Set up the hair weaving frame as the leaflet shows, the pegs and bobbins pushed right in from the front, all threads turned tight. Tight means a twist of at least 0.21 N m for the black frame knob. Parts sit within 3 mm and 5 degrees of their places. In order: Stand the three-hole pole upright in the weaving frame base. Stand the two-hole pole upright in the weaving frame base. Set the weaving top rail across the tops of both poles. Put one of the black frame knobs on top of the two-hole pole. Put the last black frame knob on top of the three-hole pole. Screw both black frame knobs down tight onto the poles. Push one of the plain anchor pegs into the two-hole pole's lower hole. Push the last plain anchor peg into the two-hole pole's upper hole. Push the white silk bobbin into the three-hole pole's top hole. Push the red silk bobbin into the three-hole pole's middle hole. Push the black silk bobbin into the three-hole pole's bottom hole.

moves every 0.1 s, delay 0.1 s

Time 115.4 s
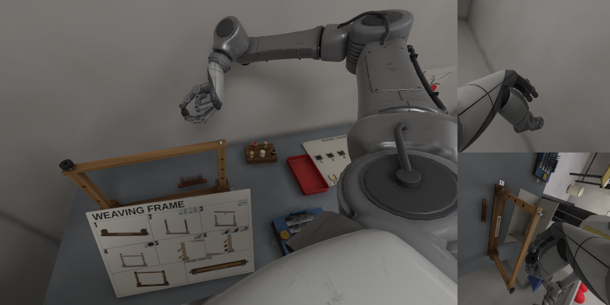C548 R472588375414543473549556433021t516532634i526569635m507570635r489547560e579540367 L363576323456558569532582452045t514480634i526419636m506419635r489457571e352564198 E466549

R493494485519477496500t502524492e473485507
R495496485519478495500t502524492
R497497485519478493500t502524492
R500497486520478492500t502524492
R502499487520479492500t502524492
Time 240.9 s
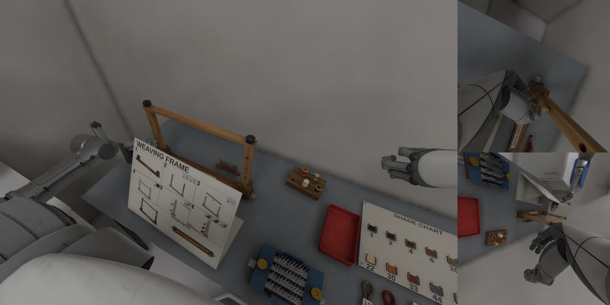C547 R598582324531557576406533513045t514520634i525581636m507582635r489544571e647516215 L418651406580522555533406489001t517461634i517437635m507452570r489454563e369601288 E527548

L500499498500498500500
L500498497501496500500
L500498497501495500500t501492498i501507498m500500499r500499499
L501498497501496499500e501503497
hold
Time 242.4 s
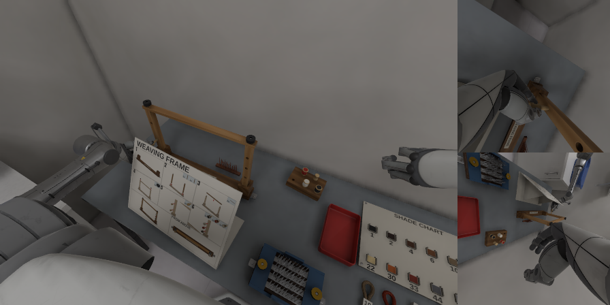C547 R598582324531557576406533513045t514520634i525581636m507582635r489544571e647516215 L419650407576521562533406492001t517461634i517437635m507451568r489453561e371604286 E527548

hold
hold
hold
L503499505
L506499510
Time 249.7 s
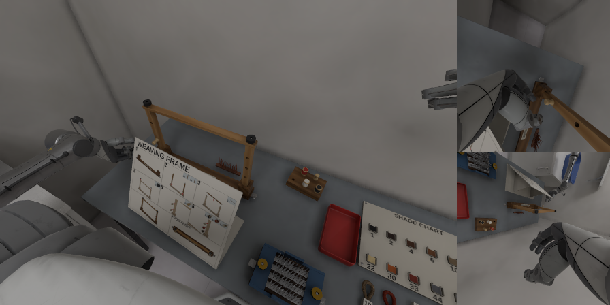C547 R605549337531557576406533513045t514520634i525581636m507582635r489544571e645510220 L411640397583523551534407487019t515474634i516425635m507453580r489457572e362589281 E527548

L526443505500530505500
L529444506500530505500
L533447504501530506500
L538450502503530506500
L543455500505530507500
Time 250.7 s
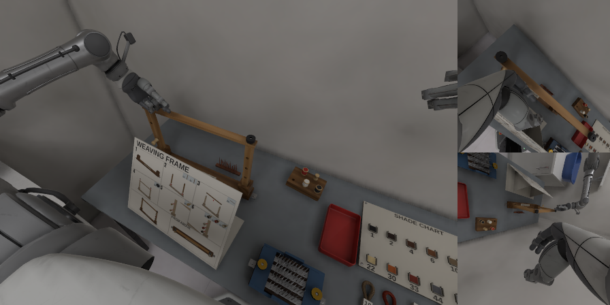C547 R605549337531557576407533513045t514520634i525581636m507582635r489544571e645510219 L454593393577549458519421442019t515474634i516425635m507453580r489457572e369557322 E527548

L560489489512523507500
L562492489512523507500
L563496490513522507500
L559498491513519507500
L537498493508512504500
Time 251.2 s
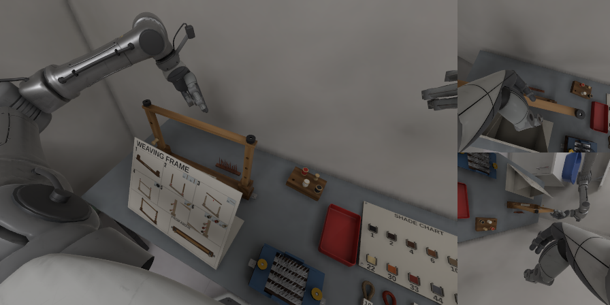C547 R605549337531557576407533513045t514520634i525581636m507582635r489544571e645510219 L486590387546569445499438422019t515474634i516425635m507453580r489457572e387562343 E527548

L512498496
L499499498501500499500
hold
hold
hold
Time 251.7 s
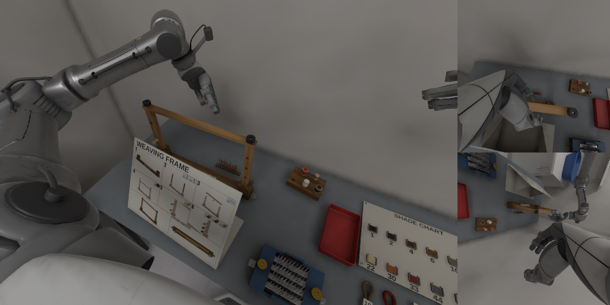C547 R605549337531557576407533513045t514520634i525581636m507582635r489544571e645510219 L492590386541573445495442419019t515474634i516425635m507453580r489457572e395564349 E527548

hold
R501500498
R502500498
L499500498
L499500499
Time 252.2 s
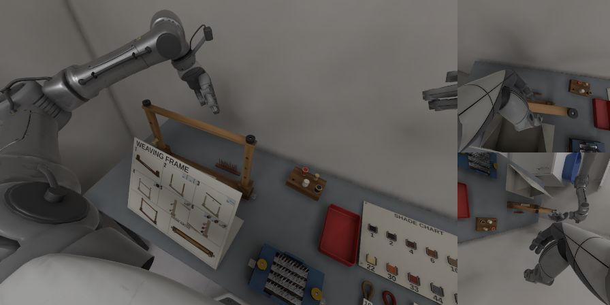C547 R605549337531557576406533513045t514520634i525581636m507582635r489544571e645510218 L492590386541573445495442419019t515474634i516425635m507453580r489457572e394564349 E527548

hold
hold
L526502496506508504500
L552505493512517507500
L565508492515520509500
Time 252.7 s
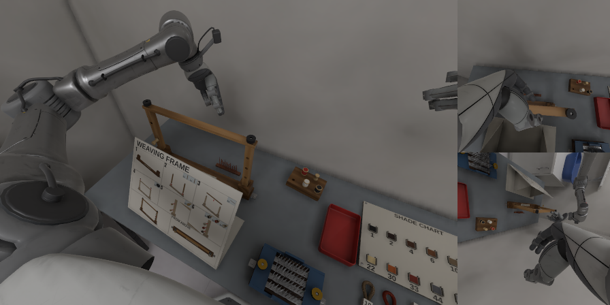C547 R606549337531557576407533513045t514520634i525581636m507582635r489544571e646511219 L499592385534577446490446416019t515474634i516424635m507453580r489457572e399566351 E527548

L565510491515519509500
L562513490516519509500
L559515489517518510500
L557519489517518510500
L557522490517517510500
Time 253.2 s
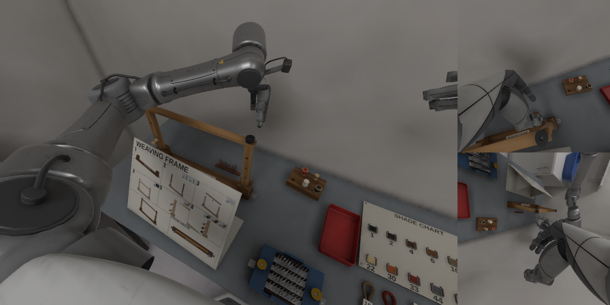C547 R605549337531557576406533513045t514520634i525581636m507582635r489544571e644510218 L531600381501594465467467412019t515474634i516424635m507453580r489457572e432570364 E527548

L556526490518517510500
L555529490518517510500
L552532489518516510500
L550534488517515509500
L547536488516514508500
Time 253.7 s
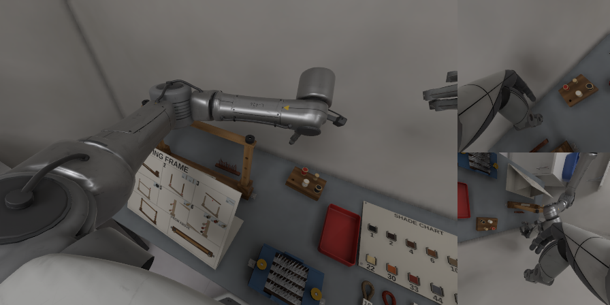C547 R605550337531557576406533513045t514520634i525581636m507582635r489544571e644510218 L559615377476597500444486418019t515474634i516424635m507453580r489457572e465573365 E527548

L545539488516513508500e551509483
Re499498503 L543542488515512507500e550510479
L542543487514512507500
L540544488513512506500
L537545489513511506500
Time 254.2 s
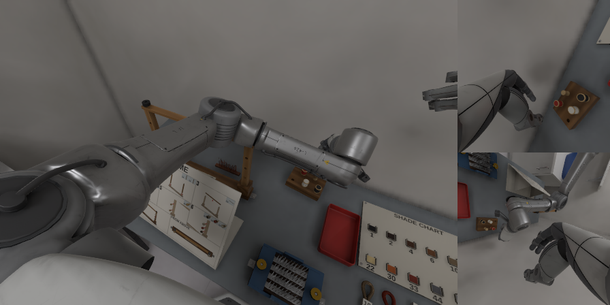C547 R605550337531557576406533513045t514520634i525581636m507582635r489544571e644510218 L581635372465589529429496429019t515474634i516424635m507453580r489457572e493578354 E527548

L531545492512510505500
L525543495510509504500e532519465
L514536500506507503500e521515474
L505525504503504501500
L499515504502502500500
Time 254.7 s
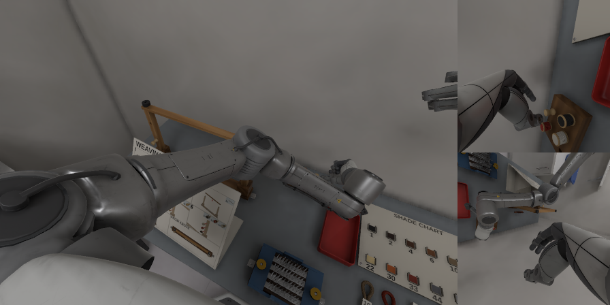C547 R605550337531557576406533513045t514520634i525581636m507582635r489544571e643509219 L597658370463577552418499442019t515474634i516424635m507453580r489457572e510587337 E527548

L497506503
L498502500
hold
hold
hold
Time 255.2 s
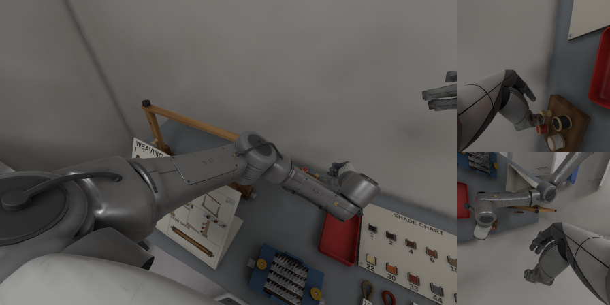C547 R605550337531557576406533513045t514520634i525581636m507582635r489544571e643510218 L597661371463576553418500443019t515474634i516424635m507453580r489457572e511590335 E527548

L498499500
hold
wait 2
R497498499 L498498499
R495498499 L497498499
hold
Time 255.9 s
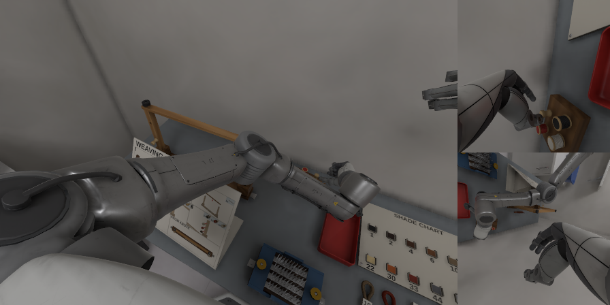C547 R605549337531557576406533513045t514520634i525581636m507582635r489544571e643510219 L597661371464576553418500443019t515474634i516424635m507453580r489457572e511590335 E527548

hold
hold
hold
L494506503
L490513508
L489515510499501500500
